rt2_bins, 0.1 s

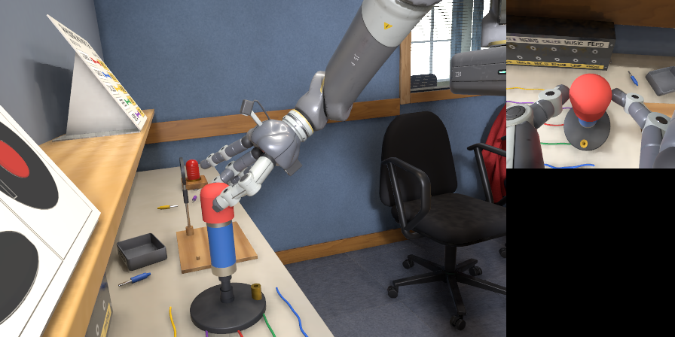R 636 21 239, 81 17 -56, 21 -98 0, 56, tips 0 -41 176, 30 125 157, 0 38 178, -30 125 157. Base. Camera 587 651 430, -2 -97 -23, -100 4 -8

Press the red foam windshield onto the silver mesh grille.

0 128 129 128 128 128 128 166 128 128 128 128 128 128 128 128 128 128 128 128 128 128 128
